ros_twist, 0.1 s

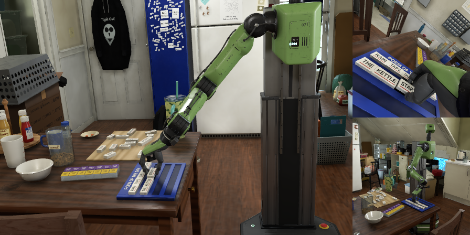R 381 -601 37, -2 -8 -100, -4 -100 8, 21, tips 15 28 124, 24 65 125, 6 64 125, -10 43 56. Base. Camera 1725 -291 653, -95 -14 -28, -12 99 -7

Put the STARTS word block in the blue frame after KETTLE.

twist: {linear: {x: -0.004, y: 0.000, z: -0.010}, angular: {x: 0.00, y: 0.00, z: 0.00}}
gripper: {position: 0.007}
thumb: {thumb_x: 0.000, thumb_y: 0.000, thumb_z: 0.000}
index: {index_x: 0.000, index_y: 0.000, index_z: 0.000}
middle: {middle_x: 0.000, middle_y: 0.000, middle_z: 0.000}
ring: {ring_x: 0.000, ring_y: 0.000, ring_z: 0.000}
cmd_vel: {linear: {x: 0.000, y: 0.000}, angular: {z: 0.00}}
